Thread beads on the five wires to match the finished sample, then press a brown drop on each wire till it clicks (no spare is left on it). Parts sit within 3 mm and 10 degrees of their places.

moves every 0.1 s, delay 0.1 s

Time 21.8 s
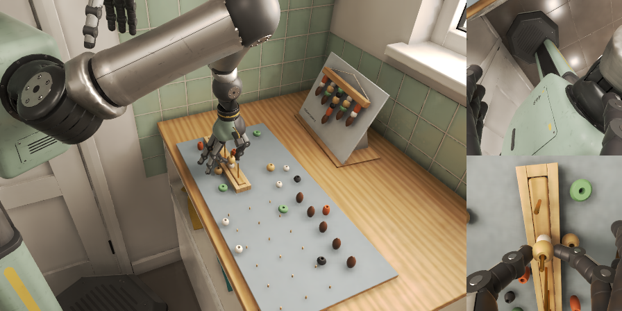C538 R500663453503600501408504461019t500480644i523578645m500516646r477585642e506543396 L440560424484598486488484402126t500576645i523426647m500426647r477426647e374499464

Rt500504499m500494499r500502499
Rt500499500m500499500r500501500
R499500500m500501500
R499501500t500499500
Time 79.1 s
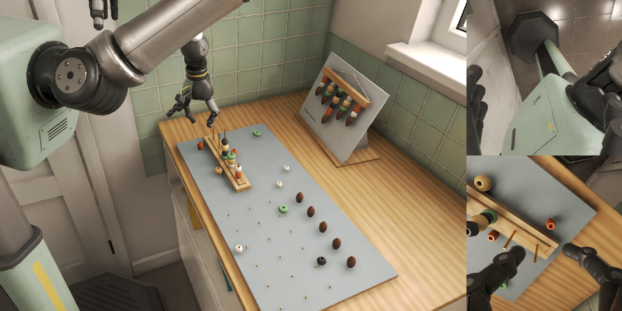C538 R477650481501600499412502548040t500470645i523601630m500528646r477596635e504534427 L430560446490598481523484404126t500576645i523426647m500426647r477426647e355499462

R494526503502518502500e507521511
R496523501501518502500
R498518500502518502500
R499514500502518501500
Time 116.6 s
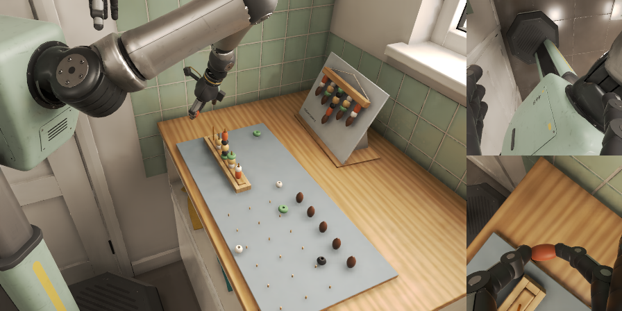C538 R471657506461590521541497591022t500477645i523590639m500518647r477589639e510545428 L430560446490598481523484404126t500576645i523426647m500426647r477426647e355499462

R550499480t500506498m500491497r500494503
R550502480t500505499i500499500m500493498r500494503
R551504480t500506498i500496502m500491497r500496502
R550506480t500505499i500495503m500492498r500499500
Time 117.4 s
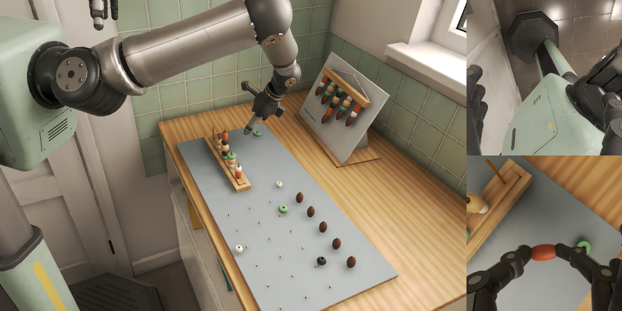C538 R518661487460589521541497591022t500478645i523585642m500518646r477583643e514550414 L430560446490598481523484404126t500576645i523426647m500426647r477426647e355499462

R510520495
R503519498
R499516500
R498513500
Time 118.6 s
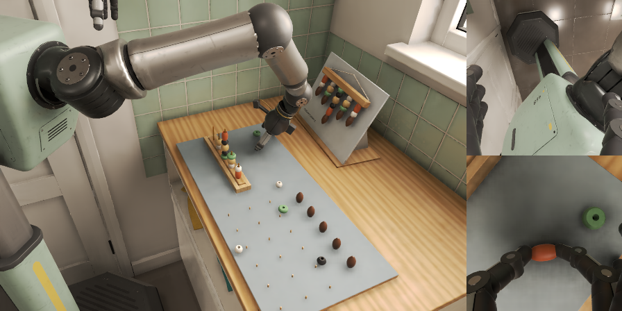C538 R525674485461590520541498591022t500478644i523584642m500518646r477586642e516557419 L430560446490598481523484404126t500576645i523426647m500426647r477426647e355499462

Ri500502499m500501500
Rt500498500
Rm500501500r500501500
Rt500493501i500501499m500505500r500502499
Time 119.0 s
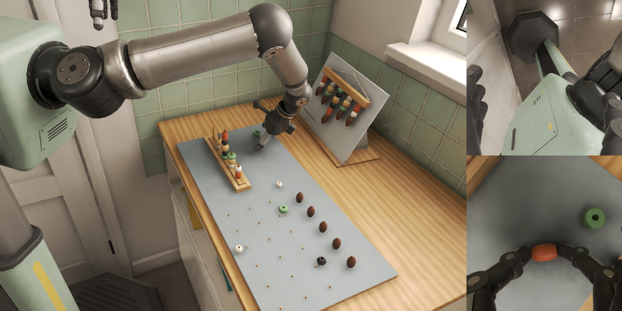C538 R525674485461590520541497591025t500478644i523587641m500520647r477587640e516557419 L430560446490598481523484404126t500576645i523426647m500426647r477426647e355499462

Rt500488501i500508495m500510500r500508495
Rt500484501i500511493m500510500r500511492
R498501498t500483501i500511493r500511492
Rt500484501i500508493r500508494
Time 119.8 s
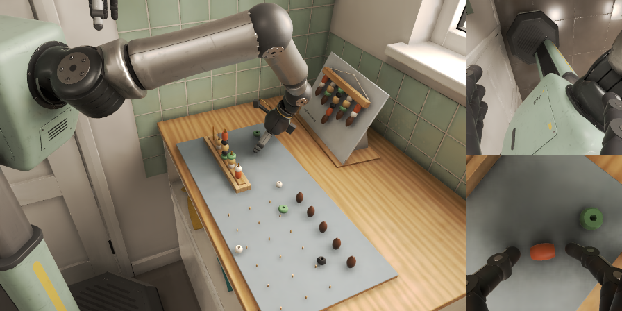C538 R525674485461590521541497591050t500463644i523600631m500531647r477601631e516557419 L430560447490598481523484404126t500576645i523426647m500426647r477426647e355499462

Rt500493501i500501499r500503497
hold
Rt500495502
Rt500496502r500504497
hold
R498499497t500497501r500502498
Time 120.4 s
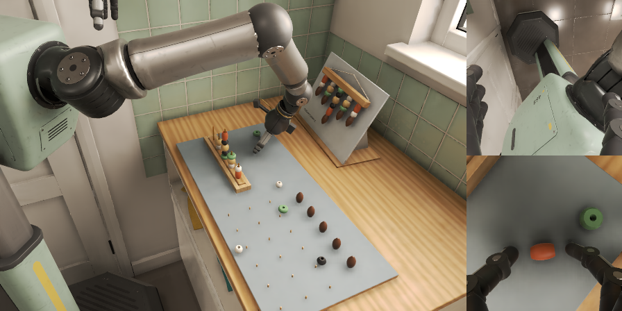C538 R525674485461590520541497591052t500462645i523603629m500531647r477601631e516557419 L430560446490598481523484404126t500576645i523426647m500426647r477426647e355499462

R498495497t500497501
R498486498t500499500
R498477499t500504500e497486496
R498478499t500506499
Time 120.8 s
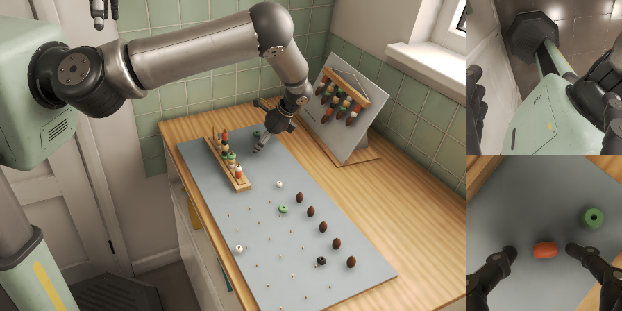C538 R525671484461590520541497591054t500460646i523603629m500531647r477603629e516556417 L430560447489598481523484404126t500576645i523426647m500426647r477426647e355499462

R498488500t500506499
hold
hold
hold
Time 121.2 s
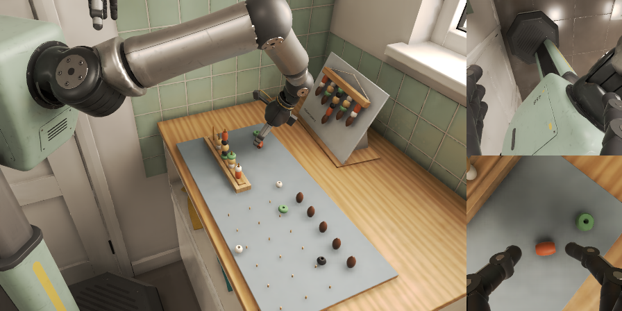C538 R525666485461590521541497591048t500465645i523603629m500531647r477603629e515552416 L430560446490598481523484404126t500576645i523426647m500426647r477426647e355499462

R498498500499493496500t500503500m500496500
R498497500497486493500t500502499m500497499
R497498500497484491500t500505499i500497502m500492498r500497503
R497499500498484491500t500503500i500500499m500498500r500499500
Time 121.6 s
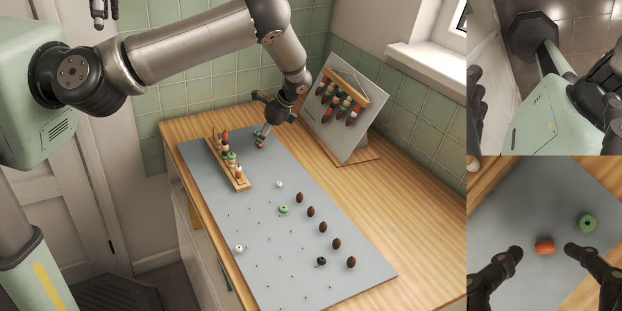C538 R525666485464592515532497595044t500467645i523603629m500529647r477603629e513549421 L430560446489598481523484404126t500576645i523426647m500426647r477426647e355499462

R498499500498484491500i500501500m500498500
R498498499499484490500t500505499i500499502m500494499r500499501
R498498499500484490500t500500501i500501500m500500501r500503497
R498498500500485491500t500500501m500502501
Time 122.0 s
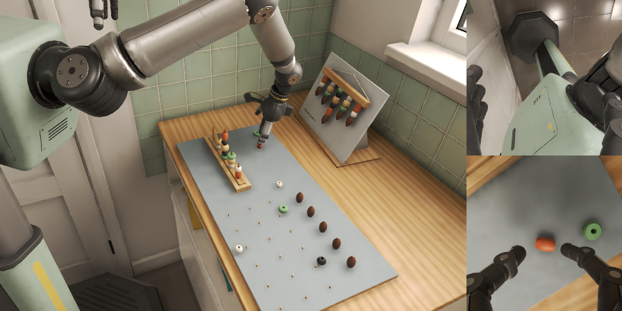C538 R525666485474597505507497600036t500471645i523602629m500525646r477599633e509544429 L430560447490598481523484404126t500576645i523426647m500426647r477426647e355499462

R497499500500485491500t500499501i500501499m500504501e495496508
R497499500501484490500r500504496e498498501
R498498499502484490500r500504496e499497498
R497498499502484491500i500502498e500498497
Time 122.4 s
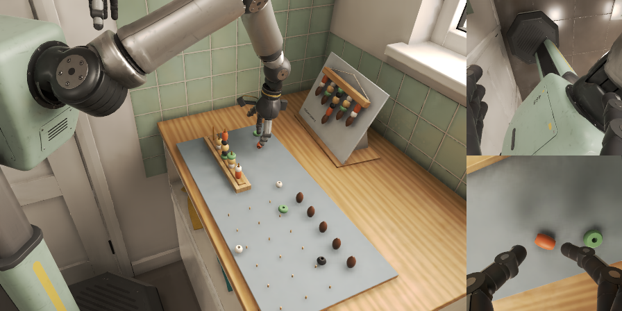C538 R525666485488599501483497599038t500471645i523601630m500527647r477599632e506540432 L430560447490598481523484404126t500576645i523426647m500426647r477426647e355499462

R497499499503484491500e502500494
R498499499503484491500e504501492
R498498499504484491500e505502490
R498499498504485492500
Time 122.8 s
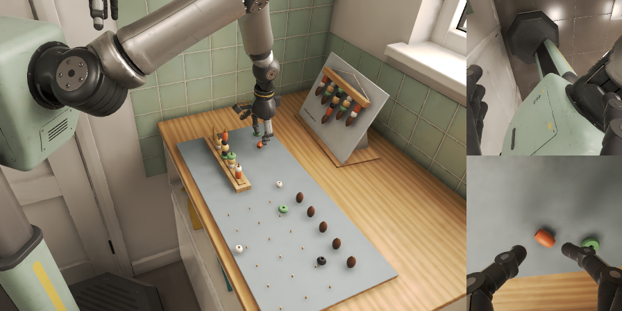C538 R524666485501600504459497591038t500471645i523601631m500527647r477599632e507540429 L430560446490598481523484404126t500576645i523426647m500426647r477426647e355499462

R497499498505485492500
R497499498505484492500
R498499499506484493500
R498499498506484493500
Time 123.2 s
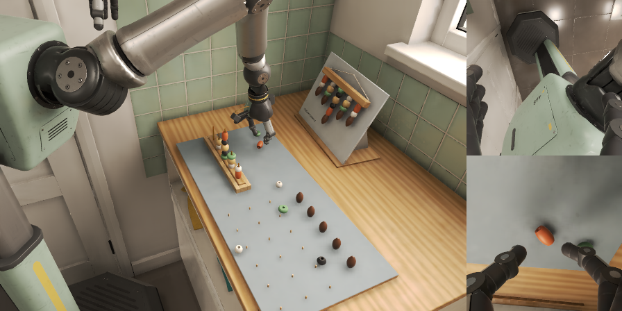C538 R524666485510599511441497581038t500471645i523601631m500527647r477599632e507538424 L430560447490598481523484404126t500576645i523426647m500426647r477426647e355499462

R499499498507484494500
R498499498507484494500
R498499498508485494500
R498499498508484495500
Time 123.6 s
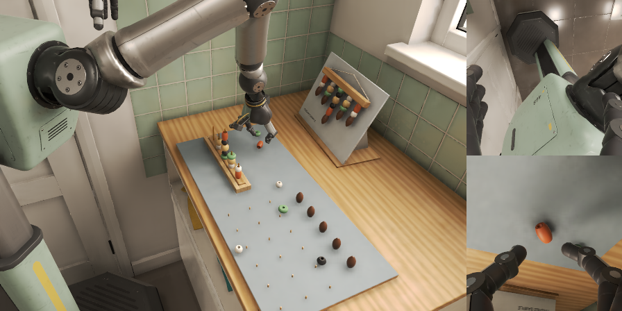C538 R524666484515596523423497564038t500471645i523601631m500527647r477599632e509538417 L430560447490598481523484404126t500576645i523426647m500426647r477426647e355499462

R499499498508484496500
R499499499508485496500
R499499499505491497500
hold
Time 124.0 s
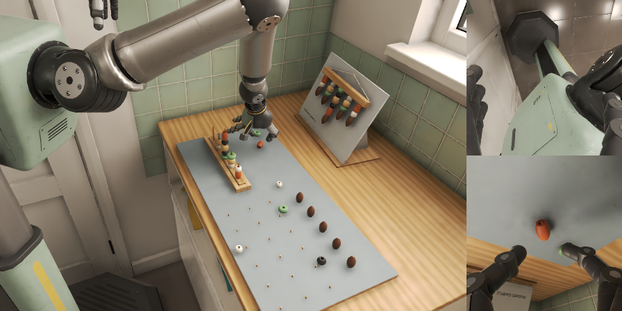C538 R524666484514591540409497541038t500471645i523601631m500527647r477599632e511541407 L430560446490598481523484404126t500576645i523426647m500426647r477426647e355499462

hold
hold
R498508500t500503500i500502498m500498500r500503497e502506506
R498517500t500503499m500496499e505512510
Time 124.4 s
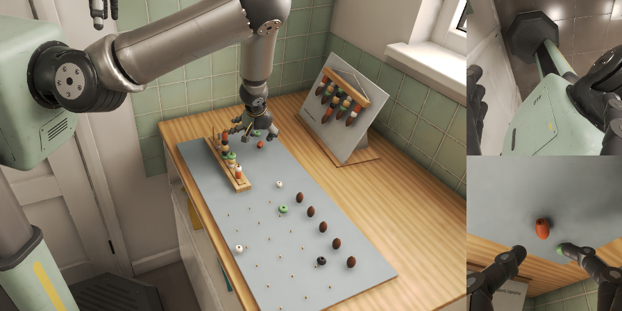C538 R524666484514590541408497539038t500471645i523601631m500527647r477599632e512541406 L430560447490598481523484404126t500576645i523426647m500426647r477426647e355499462

R499518500t500507498i500499500m500491498r500501499e506514507
R499513500t500501500i500502498m500499500r500504496e504511505
R499507499i500504496r500502498
Rt500499501i500504496
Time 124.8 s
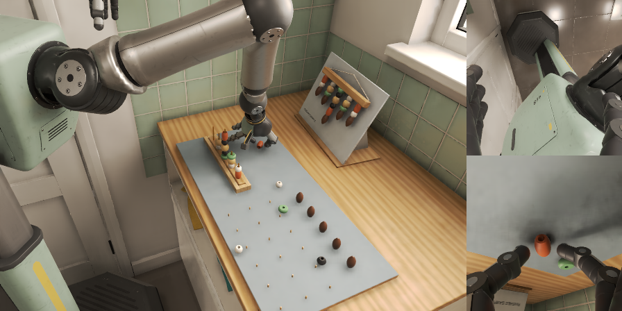C538 R524672485514590541408497539029t500475644i523598633m500522646r477598633e513546409 L430560447490598481523484404126t500576645i523426647m500426647r477426647e355499462

Ri500504496
Rr500502498
Rt500502500m500499500r500506495
R499501499t500505500m500495500
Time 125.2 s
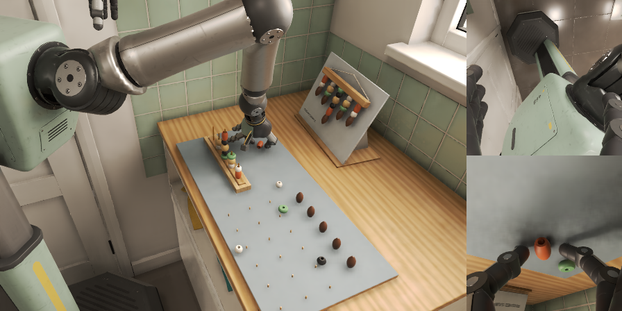C538 R524673485515590541408497539032t500474645i523598633m500524646r477596635e513547409 L430560446490598481523484404126t500576645i523426647m500426647r477426647e355499462

R499503500t500509500m500491500
Rt500511500m500489500
Rt500504499i500504497m500496499r500501499
R497503500t500509497i500502499m500492497r500498502
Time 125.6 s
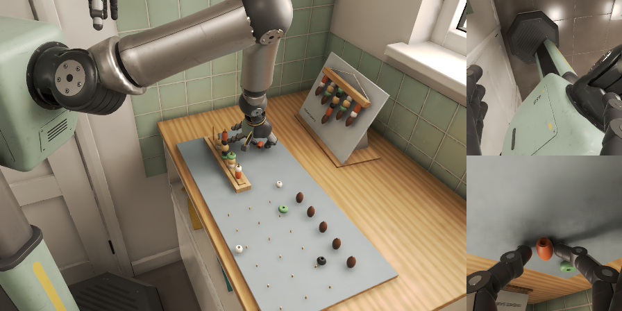C538 R524674484516590541408498539022t500478646i523598633m500517647r477602630e514547410 L430560446490598481523484404126t500576645i523426647m500426647r477426647e355499462

Rt500513496i500497502m500488495r500494505
R496499500i500493506r500493505
R496494499i500493505m500492497r500493505
R498486499t500508498i500496503m500493498r500494505
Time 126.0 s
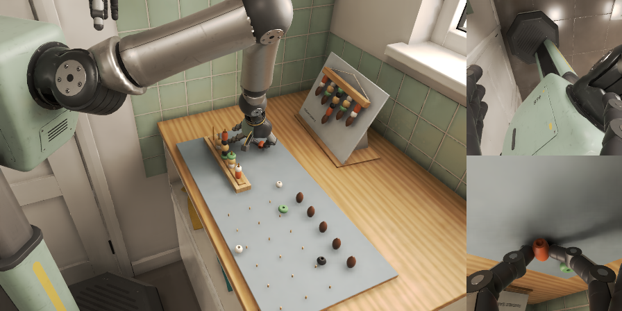C538 R524674485515590541408498539013t500481645i523595636m500512645r477597634e513547410 L430560447490598481523484404126t500576645i523426647m500426647r477426647e355499462

R499481499500501501500t500504499m500495498r500493504
R499485500497507502500t500503499i500498501m500496498r500493504
R499492500494513503500i500501499m500495498r500497502
R499497501492516504500i500503498r500498501e494492525
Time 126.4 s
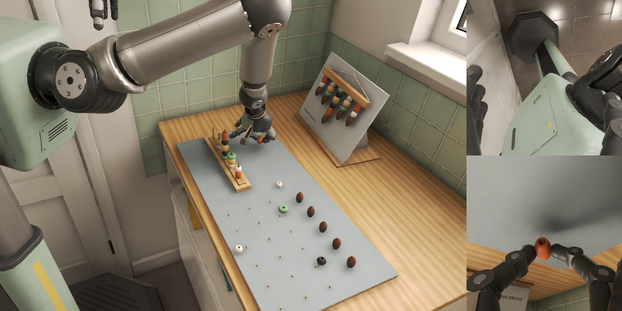C538 R524669485515590540409497541013t500483645i523591638m500514646r477590639e512543408 L430560446490598481523484404126t500576645i523426647m500426647r477426647e355499462

R499498501492517505500i500500499r500499501
R498497501493517506500t500503499i500499500r500499500
R499496500493517506500
R499495500493516506500i500498501r500501499
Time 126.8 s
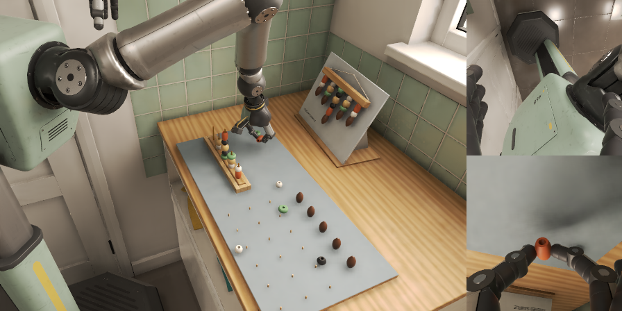C538 R524667485516596525423496564014t500483645i523590638m500514646r477587640e510540418 L430560447490598481523484404126t500576645i523426647m500426647r477426647e355499462

R499496500494516507500
R499496501495516507500t500503499m500498500
R499497500495517508500t500504499i500497502m500498500r500499501
R499497500495517508500t500501501i500514490m500503503r500515489
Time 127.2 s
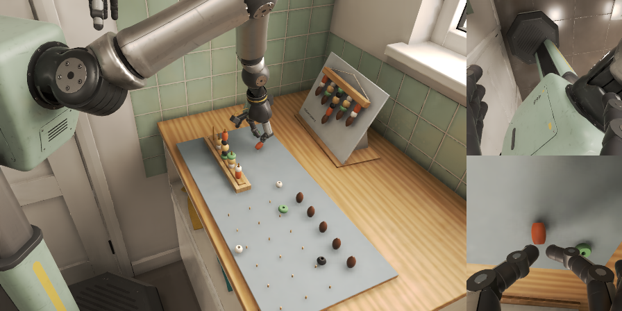C538 R524666485511598514439496579007t500485644i523589639m500509644r477588640e509540423 L430560446490598481523484404126t500576645i523426647m500426647r477426647e355499462

R500497500496516508500t500500501i500514490m500501501r500514490
R500496500497516508500t500503499i500508494m500495498r500508494
R499496499497517509500t500499500i500504496m500500501r500505496
R500497499498517509500t500500501m500503502
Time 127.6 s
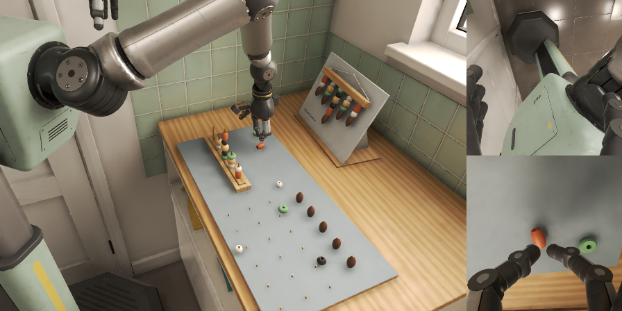C538 R524665485500600505464495593005t500487644i523600631m500509645r477600631e509542425 L430560447490598481523484404126t500576645i523426647m500426647r477426647e355499462

R500497500499516508500m500504502
R500497499499516509500t500499501
R500497499499516509500m500501500
R500499498500516509500
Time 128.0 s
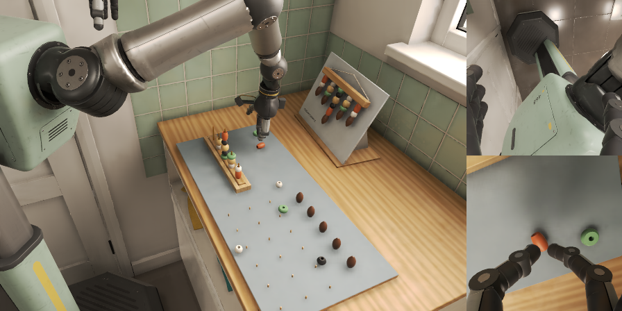C538 R524664485489599504487495599007t500487645i523602629m500511647r477603629e511546423 L430560447490598481523484404126t500576645i523426647m500426647r477426647e355499462

R500500498501516509500
R500500498501517509500
R500501498502517509500
R500501498503516509500
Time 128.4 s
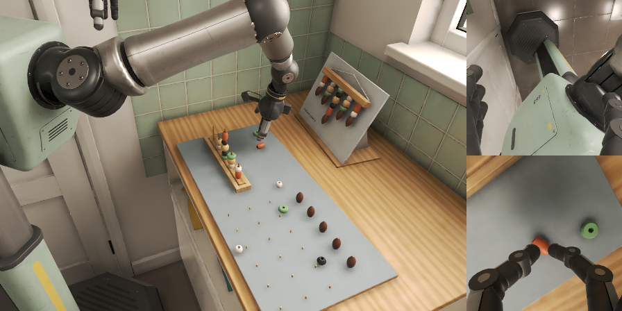C538 R524664485475597509515495599008t500486645i523602629m500512647r477603629e514551419 L430560447490598481523484404126t500576645i523426647m500426647r477426647e355499462

R499501498503516508500
R499501498503517508500
R499501499504516508500
R500501498505516508500
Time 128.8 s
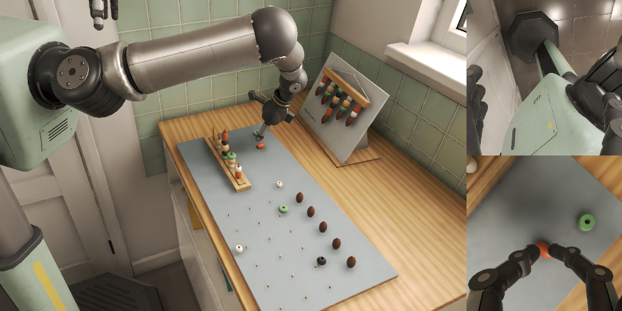C538 R524665484468593519537494593008t500486645i523602629m500512647r477603629e517558410 L430560447490598481523484404126t500576645i523426647m500426647r477426647e355499462

R500500498505517508500
R499500498506517507500
R498501498506516506500
R499501497507516506500
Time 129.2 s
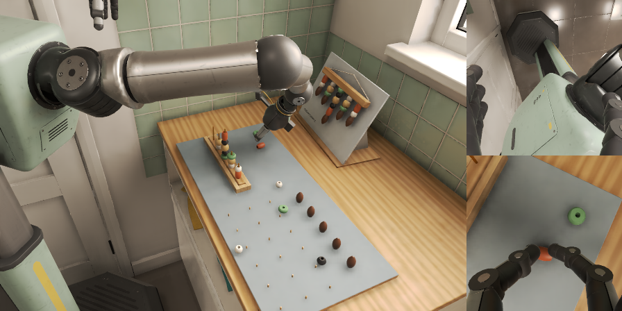C538 R525666484464586536562494578008t500486645i523602629m500512647r477603629e518566397 L430560447490598481523484404126t500576645i523426647m500426647r477426647e355499462

R499500497507516506500
R499500498507517506500
R498500498508517505500
R498501498508516504500
